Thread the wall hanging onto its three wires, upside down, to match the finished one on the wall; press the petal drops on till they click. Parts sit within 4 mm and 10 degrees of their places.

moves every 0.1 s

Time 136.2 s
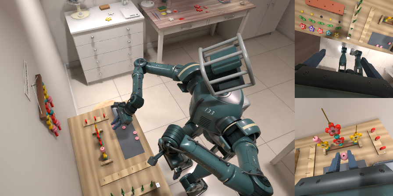C550 R449755411435571472461500592022e489721502 L521703334500600501460499591110e584673302

R478459486
R477460485
R477461484
R479463483
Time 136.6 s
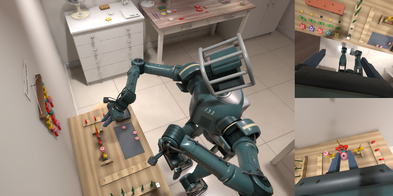C550 R439737404435571473461500592022e485714493 L521703334500600501460499591110e584673302

R484474485
R489485488
R494493493
hold
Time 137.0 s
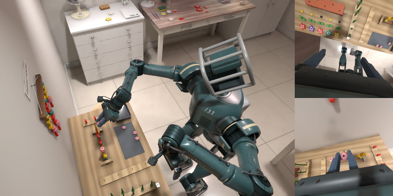C550 R435731400435571473461500592022e483710487 L521703334500600501460499591110e584673302

R500500500
hold
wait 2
R491501496
R484502493
